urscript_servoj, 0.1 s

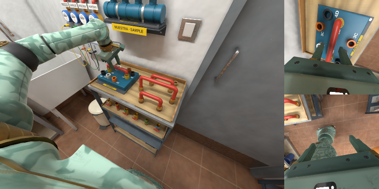R joints 148 48 -90 117 -94 135 -155, 319 -199 352, 0 0 -100, 0 -100 0, 110. L joints 103 62 -89 87 116 -97 -39, 573 403 122, 25 -2 -97, -97 7 -25, 48. Torso joints 291. Camera 157 33 444, 61 28 -74, 42 -91 0
servoj([2.5777, 0.8461, -1.5734, 2.0365, -1.6378, 2.3497, -2.7066]) # right
rq_move(0) # right
servoj([1.7929, 1.0812, -1.5462, 1.5232, 2.0244, -1.6997, -0.6803]) # left
rq_move(144) # left
set_torso([0.291])

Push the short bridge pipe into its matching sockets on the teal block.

servoj([2.5763, 0.8475, -1.5740, 2.0375, -1.6384, 2.3486, -2.7067]) # right
servoj([1.8903, 1.0695, -1.5819, 1.6056, 2.1125, -1.7978, -0.5444]) # left
